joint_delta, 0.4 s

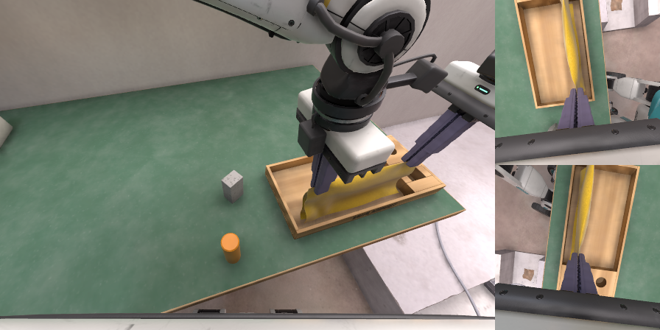R joints 93 71 -79 105 -76 101 -70, 408 -337 129, -5 15 -99, 96 29 0, 3. L joints 126 -6 -108 93 -55 62 15, 345 -132 130, 4 -14 -99, -95 -30 1, 3. Torso joints 298. Base. Head 0 52. Camera 146 0 440, 62 0 -78, 0 -100 0

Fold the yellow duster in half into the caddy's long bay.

R451431478423452442476504 L435509446463459472450503 B500500500
